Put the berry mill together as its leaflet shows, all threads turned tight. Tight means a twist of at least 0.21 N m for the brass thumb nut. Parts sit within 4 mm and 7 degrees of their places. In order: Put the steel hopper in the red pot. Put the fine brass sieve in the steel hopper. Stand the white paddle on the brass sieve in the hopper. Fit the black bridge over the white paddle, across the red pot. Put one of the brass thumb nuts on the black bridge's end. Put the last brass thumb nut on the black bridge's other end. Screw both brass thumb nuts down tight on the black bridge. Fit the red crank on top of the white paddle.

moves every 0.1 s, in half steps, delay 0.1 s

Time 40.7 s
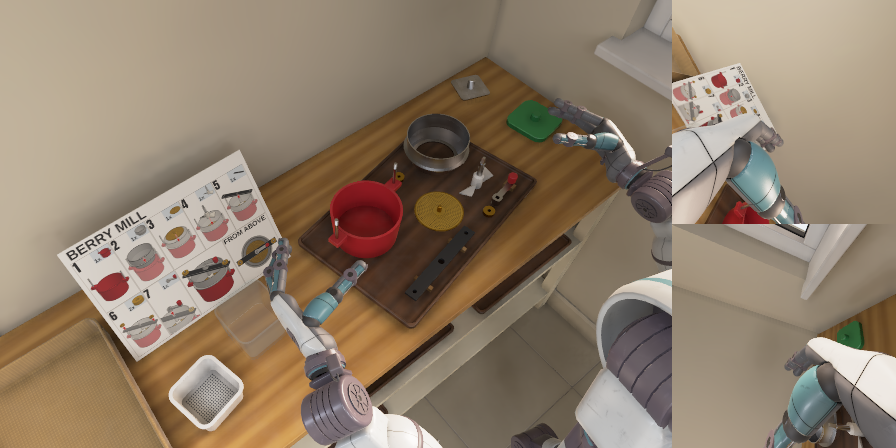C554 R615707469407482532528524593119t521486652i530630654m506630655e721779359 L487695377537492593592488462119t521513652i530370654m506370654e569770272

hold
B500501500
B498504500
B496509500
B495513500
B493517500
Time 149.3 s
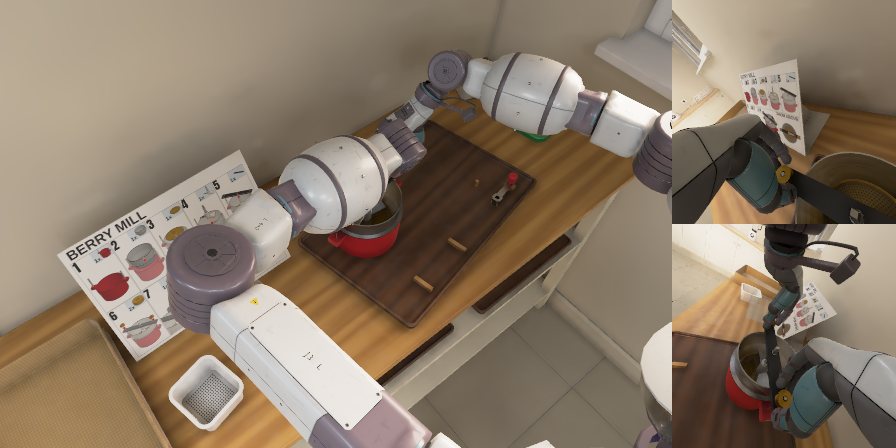C554 R527735466500600500405500467032t522532653i534583654m509584655e642675416 L492737427500600500599500515031t521468653i533416655m509416655e452655344

hold
hold
R500498500 L500498500
hold
hold
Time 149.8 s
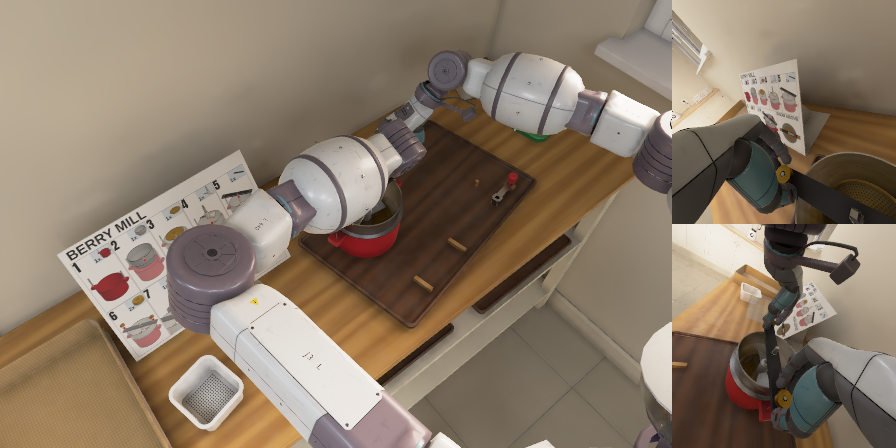C554 R527735466500600500405500468032t522532653i534583654m509584655e642675416 L492737427500600500599500515031t521468653i533416655m509416655e452655344

hold
R499500502t500501500i500499500m500497499 Lt500497500i500502500m500502500e504492501
Rt500504500i500496500m500494499 L499500502t500494500i500505500m500505500e506482502
R497500501500502500500 L499498502500502500500m500505500e505478504
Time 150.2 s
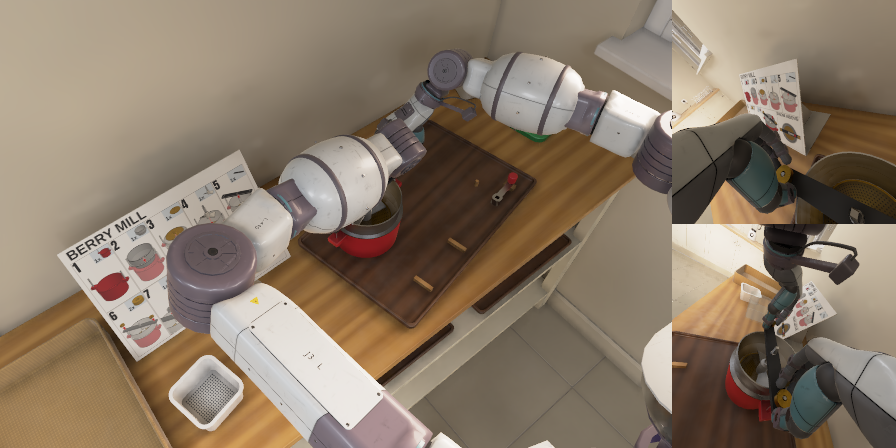C554 R527735466500600500405500468028t522533653i534582654m509581654e642674416 L492737427500600500599500515027t521465653i533418655m509418655e452653344

R501504498500504500500t500504500i500496500m500496500 L500500500500504500500t500495500i500505500m500505500e503482503
R501502498500508500500t500498500i500496500m500499500 L500500500500508500500t500501500i500505500m500500499e499486497
R499494502500514500500i500496500m500501500 L500496500500514500500t500497499i500501500m500502499
R500500500500534500500t500501500i499500500m500499500e532480500 L501500498500534500500t500493498i500501499m500504498
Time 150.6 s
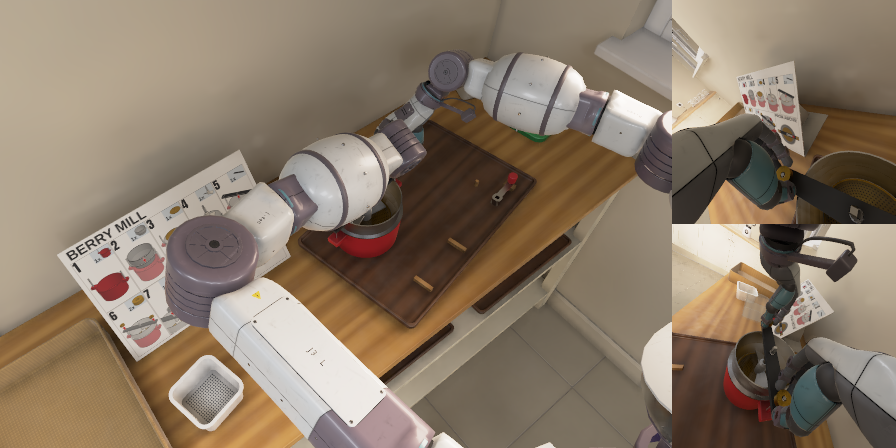C554 R526735466500600500404500474025t522533653i534578655m509579654e644674416 L492737427500600500600500509024t521465654i534423655m509419655e452650344

R500500500500556500500t500506499i499499499m500498499 L501500498500556500500i500500499
R501496498502566501500 L501498498502566501500t500494499
R501500498502564501500m500498499e538448500 L499500497502564501500
R499500497502560501500t501505499i500497499m500497499 L498500499500560500500t500494499
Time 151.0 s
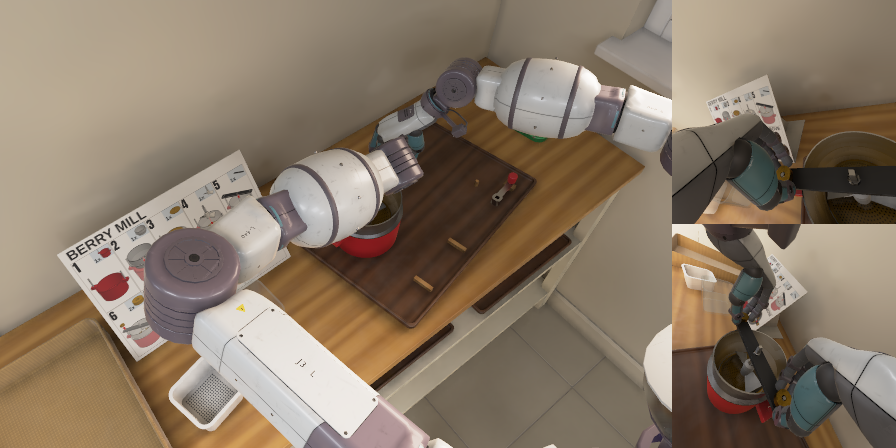C554 R527735466501600500402501518024t521535653i534579654m509579654e653665416 L492737427499600500594501465022t522464654i534422654m509420654e445648335

R498500499502558501500 L497500501501556498500i499502500
R500498500500556500500t502505499e499436497 L498500499503556499500
R500498500500556500500i499498500 L498500499503556499500t499493498i500501500
R498498499502558501500e484454499 L496500499501558498500
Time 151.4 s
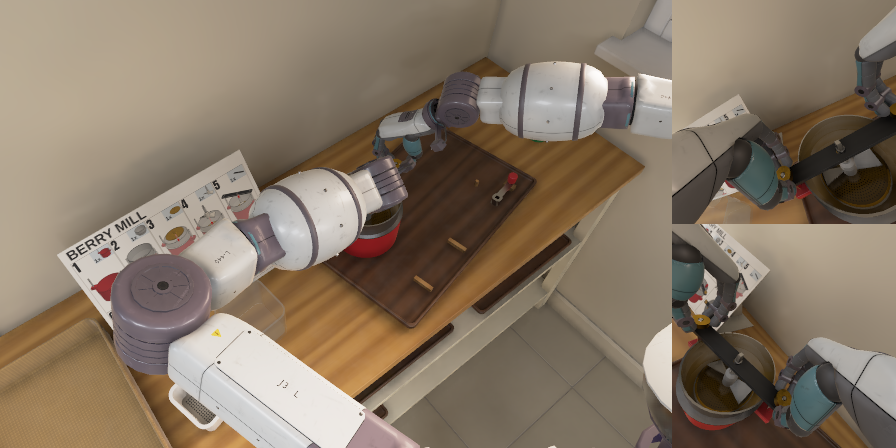C554 R527735466500600499418501557023t521535653i534578654m509578654e653653415 L492737427499600500571500430022t522464654i533423654m509420654e439647325

R498500499502558501500 L496500501501558498500
R498500499503558499500 L497500501503558499500
R497500501501564498500e462486500 L497500501501564498500e475498448
R497500501501570498500 L496500501500570500500
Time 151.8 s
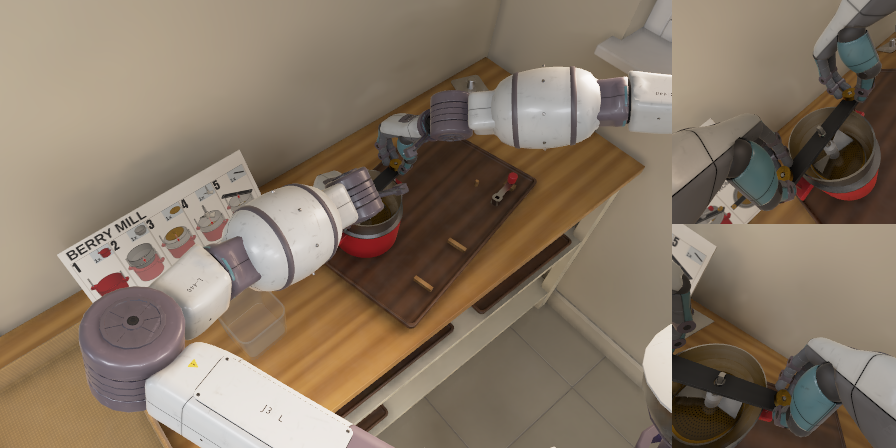C554 R527735466500600500445500584023t521535653i533578654m509578654e650650415 L493737426499600500539500408022t522464653i534423654m509421654e434649317

R497498501501574498500e439490501 L496500501501574498500e481492456
R498500499501570498500 L496502501501570498500
R497498501501560496500 L497500501501560498500
R497498501501554496500e440498498 L497502501501552498500e497492491
